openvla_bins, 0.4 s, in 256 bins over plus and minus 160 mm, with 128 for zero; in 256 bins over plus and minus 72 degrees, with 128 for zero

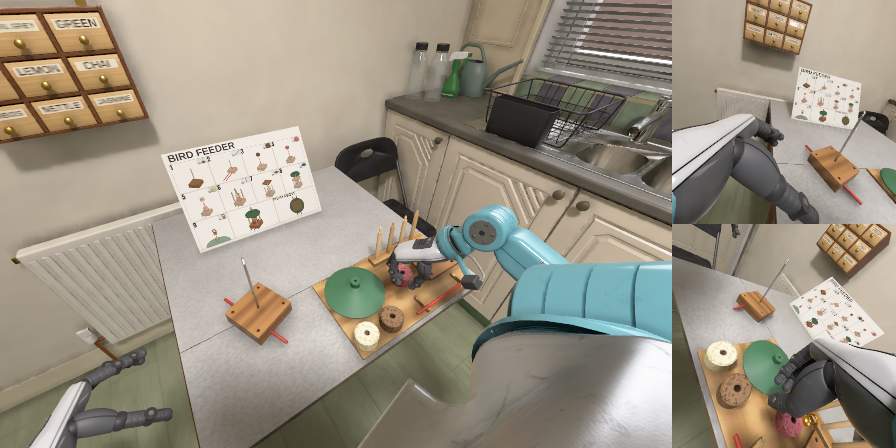R 154 128 608, -1 76 65, -87 -33 37, 14, tips 15 32 125, 21 62 125, 4 61 125. L -293 252 432, 58 6 81, 71 46 -54, 96, tips 15 12 123, 21 -106 124, 4 -106 125. Base. Head -45 41. Camera 1368, 0 -76 -65

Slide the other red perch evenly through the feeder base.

157 154 146 128 149 146 38 128 128 128 128 128 128 128 128 128 128 128 128 128 128 128 255 128 128 128 128 128 128 128 128 128 128 128 128 128 128
